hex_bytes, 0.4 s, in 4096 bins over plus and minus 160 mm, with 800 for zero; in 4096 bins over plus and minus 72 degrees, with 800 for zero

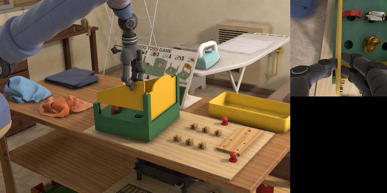R -70 548 1589, 3 100 7, 50 -7 87, 0, tips 0 -12 176, 15 10 178, -15 10 178. Base. Camera 807, -1 35 94, 100 4 0

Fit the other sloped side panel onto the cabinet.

7FC7F387B8027FE7FFFFF800800800800800800800800800800800800
